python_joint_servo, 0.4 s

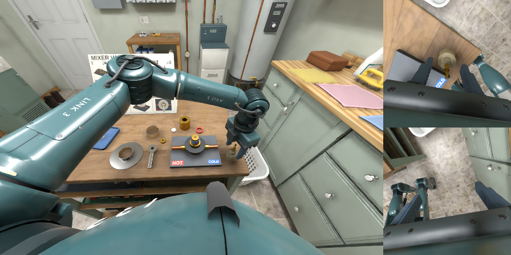R joints 28 103 -7 114 -70 104 -158, 311 -439 256, 0 0 -100, 0 -100 0, 110. L joints 95 -4 -105 79 -82 77 24, 417 -98 61, 0 1 -100, -85 -52 0, 57. Torso joints 341. Base. Head 10 46. Camera 109 14 470, 69 12 -72, 17 -99 0
right.servo_j([0.484, 1.803, -0.130, 1.990, -1.226, 1.809, -2.752])
right.gripper.move(0.110)
left.servo_j([1.659, -0.073, -1.828, 1.385, -1.431, 1.338, 0.411])
left.gripper.move(0.057)
torso.move(0.341)
base.move(0.000, 0.000, 0.000)
head.move(0.169, 0.798)

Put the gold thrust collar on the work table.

right.servo_j([0.478, 1.802, -0.123, 1.990, -1.226, 1.811, -2.750])
left.servo_j([1.787, 0.069, -1.781, 1.527, -1.338, 1.396, 0.550])
left.gripper.move(0.043)
